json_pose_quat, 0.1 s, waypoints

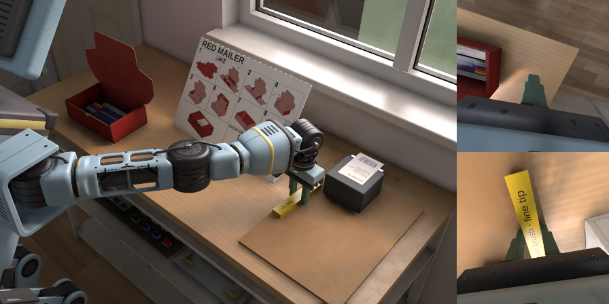R 595 -628 24, 1 0 -100, 17 99 0, 29. L 492 309 136, 0 -8 -100, 3 100 -8, 0. Base. Camera -312 -1076 1009, 61 46 -64, 60 -80 0
{"right": {"position": [0.595, -0.628, 0.024], "rotation": [0.003, 0.084, 0.996, 0.001], "gripper": 0.029}, "left": {"position": [0.492, 0.309, 0.136], "rotation": [0.001, -0.015, -0.999, 0.041], "gripper": 0.000}, "base": [0.000, 0.000, 0.000]}

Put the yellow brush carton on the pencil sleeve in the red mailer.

{"right": {"position": [0.595, -0.627, 0.042], "rotation": [0.002, 0.085, 0.996, 0.002], "gripper": 0.027}, "left": {"position": [0.493, 0.310, 0.135]}}
